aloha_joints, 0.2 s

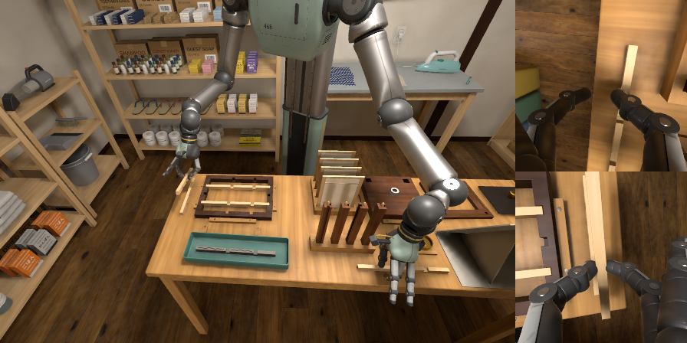R joints 5 14 -15 94 -31 -68 105, 562 -176 86, 42 6 -91, 51 -84 18, 5, tips 0 -12 144, 23 84 143, 0 11 146, -23 81 144. L joints 14 34 32 53 -66 -56 57, 484 602 63, 24 -5 -97, -82 -55 -18, 22, tips 0 20 145, 23 -102 129, 0 -19 147, -23 -103 129. Torso joints 921. Base. Camera 961 526 794, -57 -46 -69, -60 80 -4
[0.243, 0.592, 0.557, 0.930, -1.147, -0.976, 0.997, 0.17, 0.000, 0.020, 0.145, 0.023, -0.102, 0.129, 0.000, -0.019, 0.147, -0.023, -0.103, 0.129, 0.095, 0.251, -0.257, 1.649, -0.545, -1.179, 1.841, 0.04, 0.000, -0.012, 0.144, 0.023, 0.084, 0.143, 0.000, 0.011, 0.146, -0.023, 0.081, 0.144, 0.921, 0.000, 0.000, 0.000]

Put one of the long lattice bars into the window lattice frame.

[0.213, 0.629, 0.620, 0.867, -1.223, -0.946, 0.994, 0.17, 0.000, 0.021, 0.145, 0.023, -0.102, 0.129, 0.000, -0.019, 0.147, -0.023, -0.102, 0.129, 0.096, 0.251, -0.257, 1.648, -0.545, -1.178, 1.841, 0.00, 0.000, 0.012, 0.131, 0.023, 0.088, 0.141, 0.000, -0.026, 0.121, -0.023, 0.081, 0.144, 0.921, 0.000, 0.000, 0.000]
